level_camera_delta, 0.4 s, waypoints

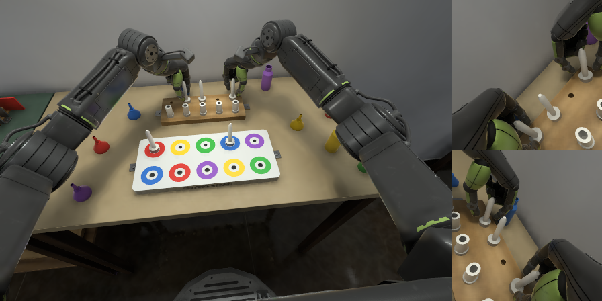R 24 436 570, -9 99 -8, -66 0 75, 15, tips 15 26 125, 16 68 125, 7 44 74, -10 40 66, -22 39 59. L -127 435 552, 12 99 -3, -24 0 -97, 15, tips 15 -26 124, 15 -68 125, 7 -43 74, -10 -40 66, -21 -39 59. Base. Camera 485, 0 80 60, 100 0 0

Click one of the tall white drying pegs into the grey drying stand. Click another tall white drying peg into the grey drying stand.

R501510498500500499487t500510500i500491501m500500500r500500500l500500500 L500511500500500501489t500493500i501509500m500501500r500500499l500500499 B500500500
